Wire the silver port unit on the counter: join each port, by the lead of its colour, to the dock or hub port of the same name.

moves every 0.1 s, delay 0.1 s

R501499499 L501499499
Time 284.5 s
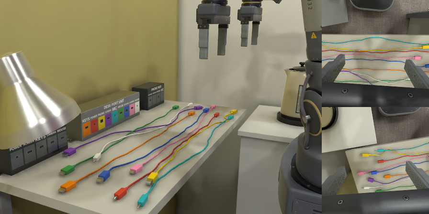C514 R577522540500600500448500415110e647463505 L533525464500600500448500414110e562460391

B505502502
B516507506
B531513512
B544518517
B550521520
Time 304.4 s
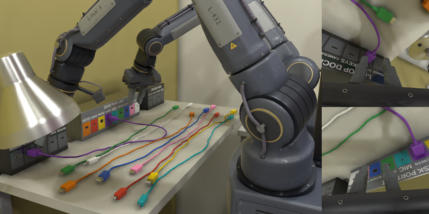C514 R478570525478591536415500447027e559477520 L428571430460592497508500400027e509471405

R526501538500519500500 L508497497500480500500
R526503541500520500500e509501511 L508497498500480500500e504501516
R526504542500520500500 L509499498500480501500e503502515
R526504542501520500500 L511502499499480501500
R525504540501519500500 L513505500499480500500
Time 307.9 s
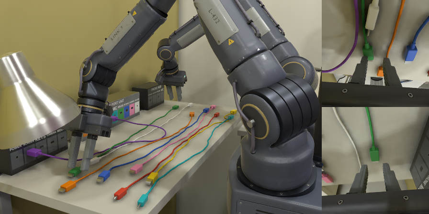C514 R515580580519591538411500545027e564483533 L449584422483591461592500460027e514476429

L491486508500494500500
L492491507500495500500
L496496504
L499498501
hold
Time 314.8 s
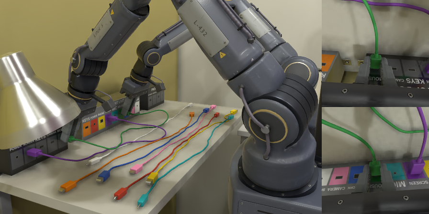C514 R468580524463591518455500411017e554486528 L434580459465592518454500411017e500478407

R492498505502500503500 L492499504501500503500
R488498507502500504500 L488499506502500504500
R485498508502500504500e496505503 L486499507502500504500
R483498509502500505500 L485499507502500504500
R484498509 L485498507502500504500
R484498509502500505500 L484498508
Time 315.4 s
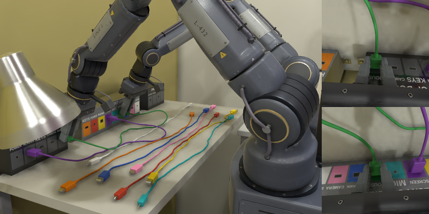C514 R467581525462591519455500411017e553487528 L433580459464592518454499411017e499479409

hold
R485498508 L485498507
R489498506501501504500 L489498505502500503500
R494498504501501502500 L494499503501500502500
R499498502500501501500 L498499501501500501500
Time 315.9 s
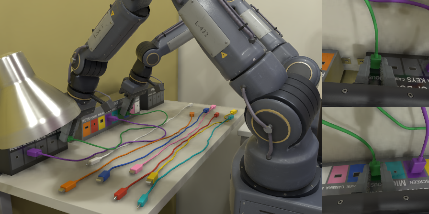C514 R467581525462591519456500410017e553487528 L433580459464592518454499411017e500478408

R502498500500501500500 L502499499500500500500
R503498499 L503499498
R503498499
hold
hold
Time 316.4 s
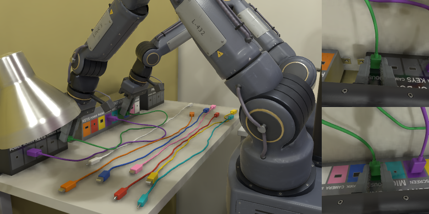C514 R467581525462591519455500411017e554485528 L433580459464592518454499411017e501477408

R503498499500500500510 L503499498500500499510
hold
R504498499
hold
hold
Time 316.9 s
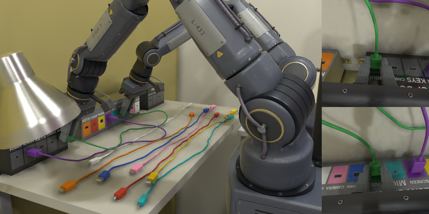C514 R467581525462591519455500411027e555485528 L434580459465592518454500411025e501477407

hold
R501499500500501499500 L501498500
R502495499500503500500 L502494499500498500500
R506488499500506500500 L504488498500495500500
R510482500500509500500 L507484496500491501500
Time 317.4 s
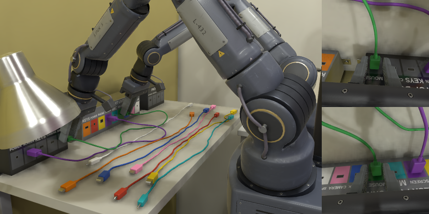C514 R468579524463591520453500412027e555484527 L434579458464592517456500410027e503476407

R514482506500513500500 L508484495500488501500
R519486513500516500500 L507486495500485500500
R522490520500518500494 L506490495500483500494e510495509
R524493524500519500500 L506494495500483500500
R526494526500520500500 L507496495500482501500
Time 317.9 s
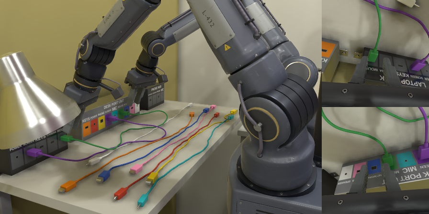C514 R476572530469591529432500427027e562478524 L438572456461592508479500402027e509472411

R526494526500520500500 L507496495499481501500
R526495527500519500500 L507496495499481500500
R527497529500519500500 L507496495500481500500
R527499529500519500500e510499505 L507497495500482501500
R528500530500519500500 L507497495500482501500
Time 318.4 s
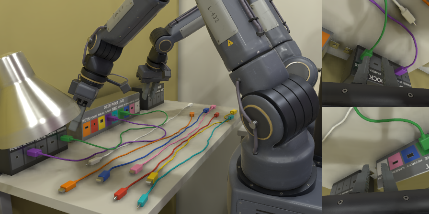C514 R489570545481591537411499455021e568475525 L441571454460591495512500401021e515471418

R529502533500520499500 L508498495500482500500
R530503533501520500500 L509499494500482500500
R530504533501520500500 L511502493500482500500
R530504533500519500500 L513504493500481501500
R529503533500519500500 L514505493500481501500
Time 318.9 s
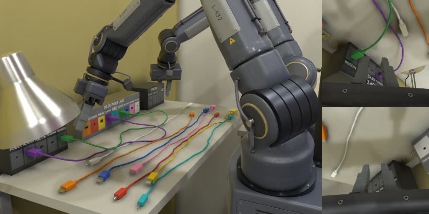C514 R504572562495591542401500488021e572475527 L445571451463591482543500410021e519471424

R530503533500519500500 L515506493499481500500
R529505530500519500500 L514508492500482500500
R528507527500519500500 L513509492500482500500
R527508526501520500500 L513509493500482500500
R526509524501520499500 L512509494499482500500
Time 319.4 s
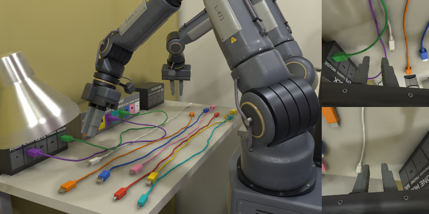C514 R519575578509591541402500522021e573476530 L452575448471591471570500429021e521473431

R525509523500519499500e498510512 L510510494499482500500
R524509522500518500500 L509510495500483500500
R521508519500515500500 L509507495500486500500
R515505512500510500500 L507505496500490501500
R509502506501506500500 L504503497500494500500
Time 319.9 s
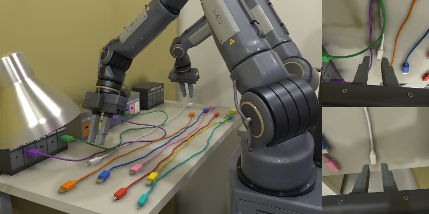C514 R530580589522591536414501551021e572480535 L457579446480591463587499452021e521477436

hold
hold
R500499498500500500500
hold
R500501499500499500500 L500501497500501501500
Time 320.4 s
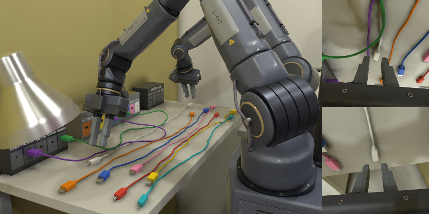C514 R532580590523591536416500554021e572481535 L457580445481591462589499455021e521477437

R500504499500498500500 L499503494500504501500
R500509498500498500500 L498506490500507500500
R500512498500498500500 L497511487501509500500
R500513498500498500500 L498515487501508500500
R500513499500498500500 L499516492500505500500
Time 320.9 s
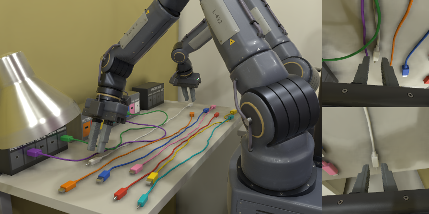C514 R531585590522591536414500551021e570482536 L456585441477591465584500445021e520477435

R500511499 L500514496
R501508499 L501509499
R501503499 L501505499
hold
L501502499
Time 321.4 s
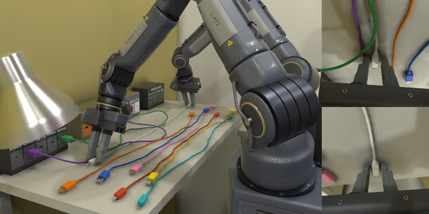C514 R531589590521591536413500550021e569484537 L456588440476590465583500444021e518478437

R500499499500500500479 L501502499500500499479
hold
hold
hold
hold
hold
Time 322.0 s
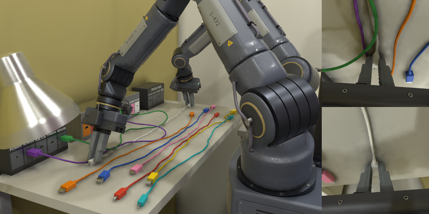C514 R531589590521591536414500550011e569484537 L456588441476591465583500444011e518478437

R500496499500498500500 L502499497500501499500
R500491499500496500500 L502494498500503499500
R499484498500492500500 L503486501500507500500
R498478498500487501500 L505476508500511500500
R495477497500483501500 L511471518500514500500
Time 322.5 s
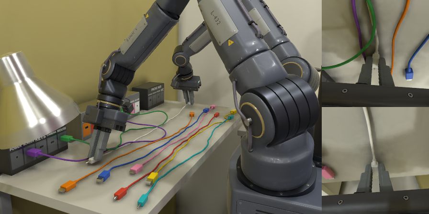C514 R531585590518591538410501543011e573481535 L456585441474591467578500438011e521475433

R492482496500482500500 L519473528500515500500
R488486495500481500500 L525476537500516500500
R487490494500481500500 L528478541500516499500
R487490493500480500500 L529477544501516499500
R488491493500481500500 L529478543501516500500
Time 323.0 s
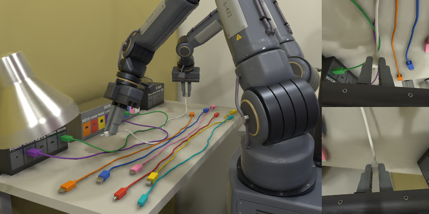C514 R525577588505591541401500511011e579477533 L467572458466591475558499419011e532469430

R487491492500481500500 L529479543501516500500
R487491492500480500500 L530478544500516500500
R487492492499480500500 L528481545500516499500
R488495493499480500500 L525486546500517499500
R488497493500480500500 L518494549500517499500
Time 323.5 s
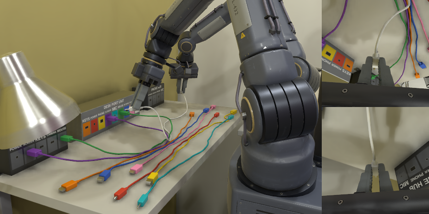C514 R519574585490591539403500476011e583475533 L482562482461591486533500406011e539468432

R489499493500481500500 L511503551501517500500
R489500493500481500500 L506510553501518500500
R489500493500481500500e507505509 L504514553501519499500
R489500493500480500500 L504515556501519499500
R490500493499481500500 L504515555501518500500
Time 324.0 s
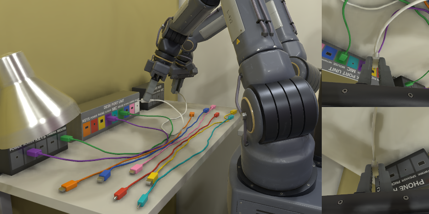C514 R513574582478591534417501444011e586477536 L487565509460592499502499400011e536478446

R489500493499481500500 L504514556501519500500
R489500492500481500500 L504514554501519500500
R489502493500481500500 L503514551501518500500
R489504494500482500500 L501516546500517500500
R489508498500485500500 L497516536500514500500
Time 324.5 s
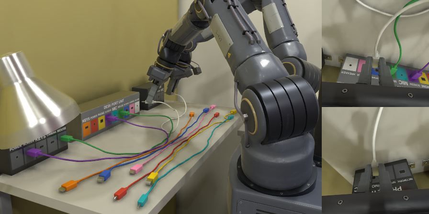C514 R507575579468592524441500420011e588480540 L489573538462592512469500405011e532495461

R488511500500488500500 L493517523501511500500
R490512501500492500500 L492514512501508500500
R493509501500495500500 L493509505501505500500
R496505500 L496505501
hold
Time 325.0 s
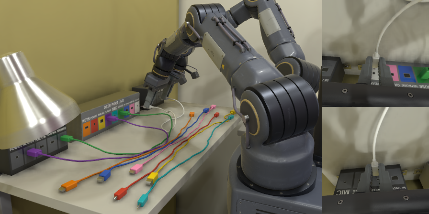C514 R502580580465592518455500411011e586486545 L485580547465592518455500411011e528503465

hold
hold
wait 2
R500499498
L500499498
hold
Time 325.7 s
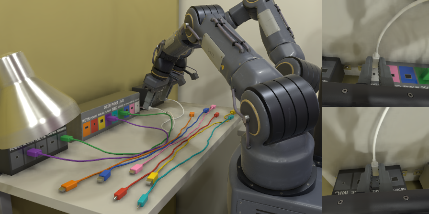C514 R502581579465592518455500411011e585486545 L485580547465592518455500411011e528503465

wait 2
R499498500 L499498499
R498498500 L498498500
R496499501 L496497501500501500500
R495499501 L495497501
R494499502501499500500 L494498502
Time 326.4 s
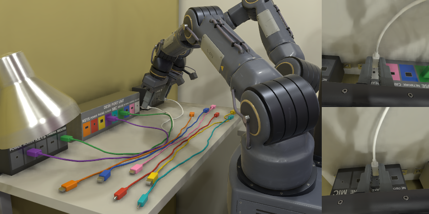C514 R500580580465592518455500411011e584487546 L483580548465592518454500411011e527505465

R493498502 L494499502
R493499503 L493499502
R493498502500500501500 L492499502
R493499502 L492500502
R493499503 L492500503501500501500
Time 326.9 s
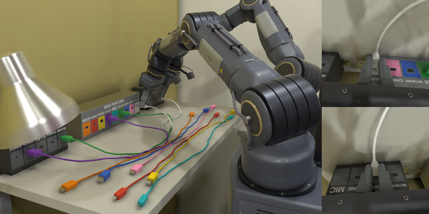C514 R497580581465592517456500410011e582489547 L481579549465592517454500411011e525509466

L493500502
hold
hold
R492499504502501502500 L491500503502500503500
R487499506502501503500 L486500505502500504500
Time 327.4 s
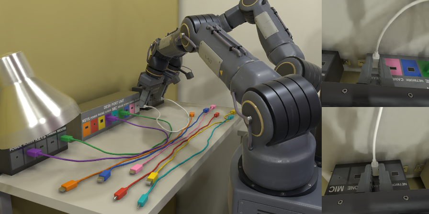C514 R497580582465592518455500411011e581489547 L480579549465592518454500411011e525510466

R485498507502500504500 L483500507503500504500
R484498508502500505500 L481499508503500504500
R485498508 L481499508
R484498508503500505500 L481499508503501504500
hold
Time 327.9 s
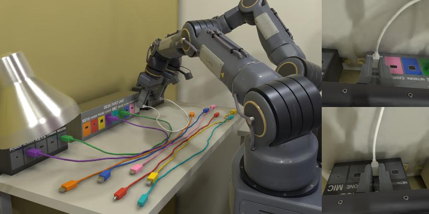C514 R496580582464591518455500410011e580491548 L479579550464592517455499411011e524513468

L483499507
R489498506502500503500 L487499505503501503500
R493498503501500502500 L492499503503501502500
R498498501501500500500 L497499500502501501500
R501498499501500500500 L500499498501501500500
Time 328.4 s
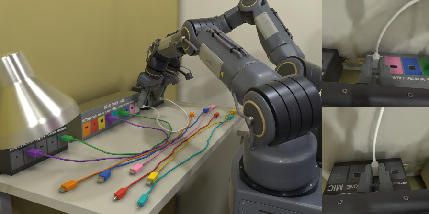C514 R496580582464592518455500411011e581489547 L479579550464592518455500411011e524511467

R501499498500500500500 L500500498
R501499498500500500500 L500500497500500499500
R501499498
hold
hold
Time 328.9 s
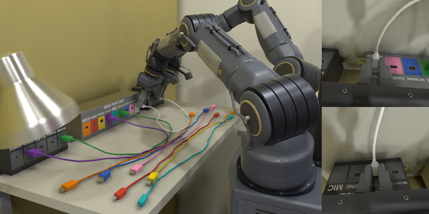C514 R496580582464592518455500410011e581489547 L479579550465592518455500411011e524509466

hold
R502499498500500499510 L501500497500500500510
hold
hold
hold
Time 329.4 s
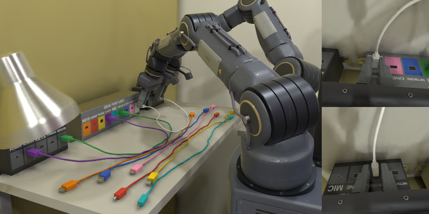C514 R496580582465592518455500411021e582488547 L479579550464591519454501411011e525508466

hold
hold
R501498499 L501498499
R502495498500502501500 L502495498500499500500
R503491498500504501500 L503491497500497500500
R506486497500506500500 L505485492500493500500
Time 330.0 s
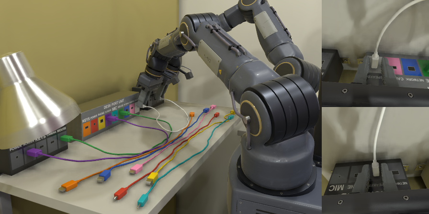C514 R497579582464592518454500411021e582487546 L480579549464592518455500411021e525508466

R509483497500509500500 L506482486500490500500
R512484497500512500500 L504483475500487500500
R515487498500515500507e505488489 L501487464500484501507
R517490500501517500500e505489489 L499491453500482501500e505466479
R518492500501517500500 L499493448500482500500
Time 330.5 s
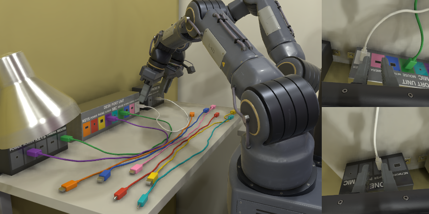C514 R502573581469592525437500423021e585480540 L481572538461591510476500403021e529494459

R518494500500517500500 L498494447500482500500
R519494500500518500500 L499495445500481500500
R521495501500518500500 L500498445500481500500
R522496500501518500500 L500499444499482500500
R525499499501518500500 L500501443499482501500
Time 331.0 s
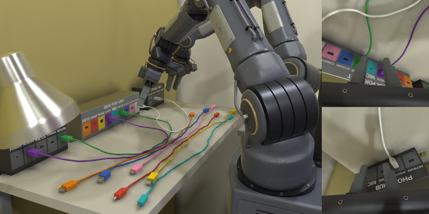C514 R512570582478591534416500446028e587475534 L480570511460591497508501400028e533480447

R527500499501518500500 L502502442499482501500
R529502499500518500500 L503503443500482500500
R530503498500518500500 L502503443500482500500
R531503497500518500500 L502503443499483500500
R531503497500518500500 L503503443499483500500
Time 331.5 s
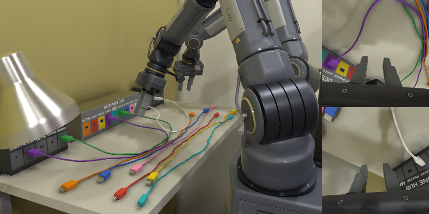C514 R526571582490591540403500475028e589471529 L481572482462591484539501408028e537471436

R531504498500518500500 L503503443500482500500
R530505498501517500500 L502504445500482500500
R529506498501518500500 L502506447499482500500
R527507497500518500500 L503508451499483501500
R525509497500518500500 L503509453499483501500
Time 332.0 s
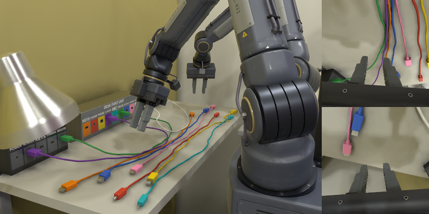C514 R542574581503591542400500507028e591470526 L482574454469591473566500425028e538466428

R524509498500517499500 L503509454500483500500
R523509497501517499500 L503509455500483500500
R520508497501515500500 L503508460499485500500
R516506497500511500500 L502506470499489500500
R511504498500507500500 L502504480500493500500
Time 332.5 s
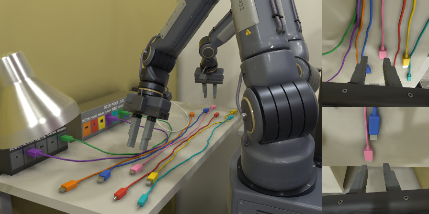C514 R553579581515591540406500535028e590470527 L483579433477591464584500446028e537465424

R505501499500504500500 L501501489500496500500
R502500499 L501500495
hold
hold
hold
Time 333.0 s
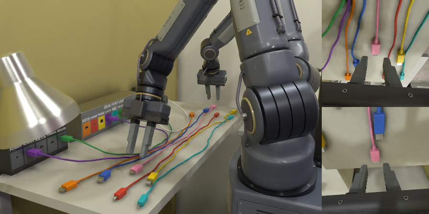C514 R555580581517591539408500540028e590470527 L484580429479591463587500451028e536465424

hold
hold
L500500500
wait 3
R500504499 L501505498500499500500
R500510498500499500500 L500511498500497500500
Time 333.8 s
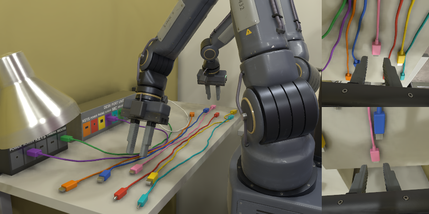C514 R555580581517591539408500540028e590470527 L484581429479591463587500451028e536466425

R500517498500498500500 L500518499500497500500
R500520499 L500520499500497500500
R501516499 L500517499
R501510498 L500510499
R501503498e500503505
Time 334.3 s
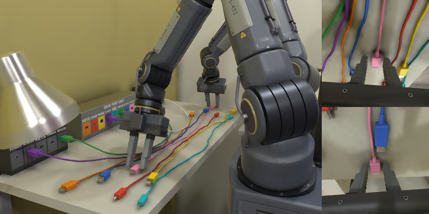C514 R555589580516591539408500538028e585473531 L483589429481590462589499455028e533470432

hold
hold
R500499499500500500472 L500500499501500500472
hold
hold
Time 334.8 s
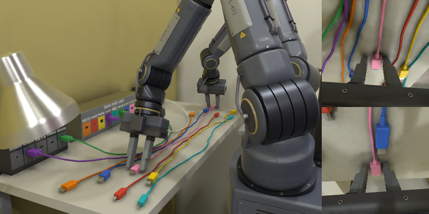C514 R555589580516591539408500538028e586474532 L483589429481591463589500454028e532470432

hold
hold
hold
R500498499500499500500 L501499499500501500500
R500494499500497500500 L501495499500503500500
R499488499500495500500 L500489499500505500500
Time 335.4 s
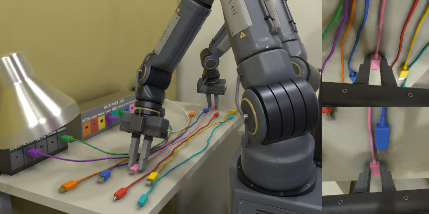C514 R555589580516591539407500537017e586473531 L483589429481591463589500454017e533469432

R496482496501491500500 L497482500500510500500e505489480
R490477493501487500500 L492477501500514500500
R481478486500484500500 L486479503500517500500
R474481481500482500500 L480483506500518500500
R468485478500482500500 L477489507500519500500
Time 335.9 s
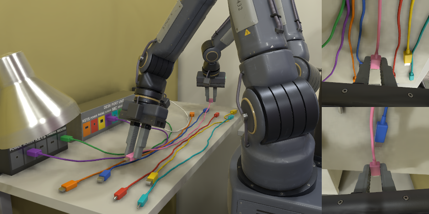C514 R549580577507591542402500517017e592469526 L479580431473591468576499435017e534465421

R466486476500482500500 L476491507501519500500
R465487475500482500500 L475491507501519500500
R465488474500482501500 L476491507501519500500
R464489474500482501500 L476491508500519500500
R465491475500482500500 L477492508500519500500
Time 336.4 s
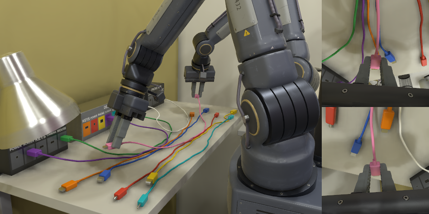C514 R531573565494590542401500485017e591468523 L467575435465591479550500414017e529464415

R465494476500481500500 L477494508501519500500
R464496477500481500500 L478496508501519500500
R466499479500482500500 L479498507500519500500
R466501480500482500500 L480500508500519500500
R467502481500481501500 L480501507501519500500
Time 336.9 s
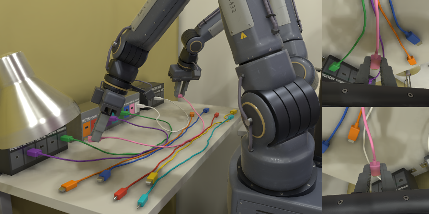C514 R513571554481591538411501454017e584470525 L455573439460591492518499402017e522465409

R467502481500481501500 L482501507501519500500
R468502481500482500500 L482500507500519500500
R467503480500482500500 L482500507500518500500
R468503481500482500500 L481501507500519500500
R469504483500483500500e483513511 L482501507500518500500
